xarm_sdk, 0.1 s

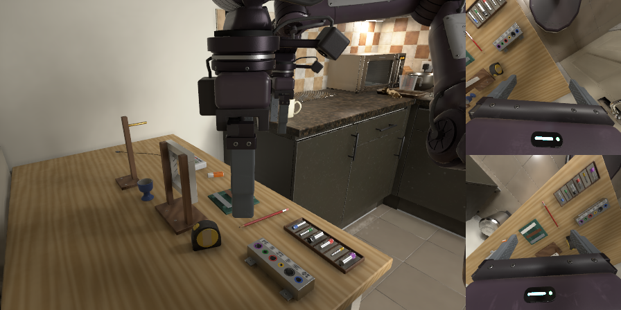R 352 -512 1077, 3 1 -100, -8 100 1, 110. L 436 -83 1130, 0 0 -100, 0 100 0, 110. Camera 431 204 1275, 5 -92 -38, -100 -5 -2
right.set_servo_cartesian([352.0, -512.0, 1077.0, 179.6, 1.7, -175.4])
right.set_gripper_position(850)
left.set_servo_cartesian([435.8, -82.8, 1129.7, 179.9, 0.0, 179.9])
left.set_gripper_position(850)

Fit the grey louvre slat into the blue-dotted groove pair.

right.set_servo_cartesian([382.9, -525.0, 1042.8, 178.9, 4.6, -169.0])
left.set_servo_cartesian([436.2, -83.6, 1129.1, 180.0, 0.0, 179.9])
